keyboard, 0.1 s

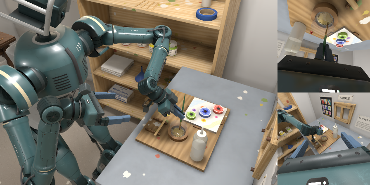R -83 555 549, 84 38 40, 44 -3 -90, 110. L 157 777 709, 69 72 -10, 15 0 99, 8. Base. Camera 1726, -2 67 74, 100 3 0

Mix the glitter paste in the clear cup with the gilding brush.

L> a7 s3 x7
